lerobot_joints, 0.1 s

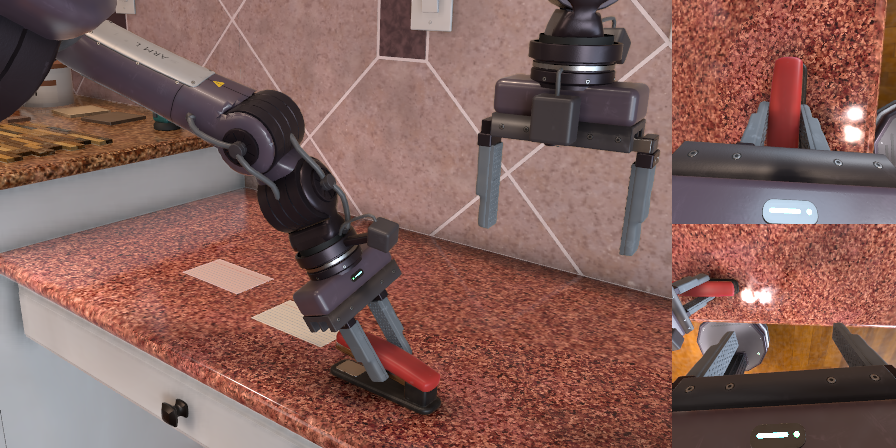R joints -28 127 20 96 -73 30 116, 466 -431 237, 0 0 -100, 0 -100 0, 110. L joints 88 -17 -118 60 -37 3 71, 500 -255 39, 20 -44 -88, -94 16 -29, 33. Torso joints 695. Camera -119 -594 429, 79 52 -32, 55 -83 1
{"right_j1.pos": -27.7, "right_j2.pos": 127.0, "right_j3.pos": 19.7, "right_j4.pos": 96.1, "right_j5.pos": -72.6, "right_j6.pos": 30.5, "right_j7.pos": 116.3, "right_grip.pos": 100, "left_j1.pos": 88.2, "left_j2.pos": -17.3, "left_j3.pos": -117.7, "left_j4.pos": 60.2, "left_j5.pos": -37.4, "left_j6.pos": 2.9, "left_j7.pos": 71.0, "left_grip.pos": 30, "t1.pos": 695.0}

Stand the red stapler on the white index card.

{"right_j1.pos": -27.7, "right_j2.pos": 127.0, "right_j3.pos": 19.7, "right_j4.pos": 96.2, "right_j5.pos": -72.6, "right_j6.pos": 30.4, "right_j7.pos": 116.4, "right_grip.pos": 100, "left_j1.pos": 89.7, "left_j2.pos": -16.6, "left_j3.pos": -116.4, "left_j4.pos": 61.8, "left_j5.pos": -38.6, "left_j6.pos": 2.9, "left_j7.pos": 71.5, "left_grip.pos": 21, "t1.pos": 695.0}
